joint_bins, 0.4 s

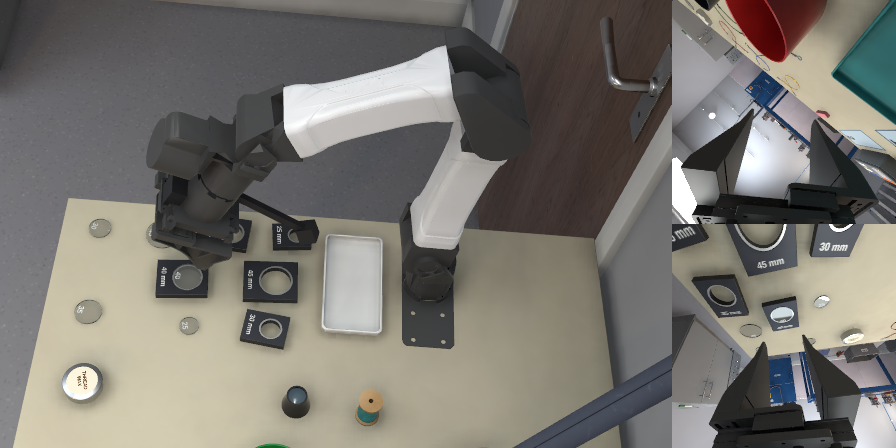R joints 4 -7 121 41 89 0, 360 -277 864, 43 4 -90, -8 100 1, 47. L joints -46 -25 140 40 33 -24, 293 347 895, 76 -43 -49, 13 84 -52, 75. Camera 265 399 1951, -5 -56 -83, -100 -3 9

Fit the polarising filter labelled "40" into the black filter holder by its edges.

128 125 132 128 128 128 159 128 128 128 128 128 128 255
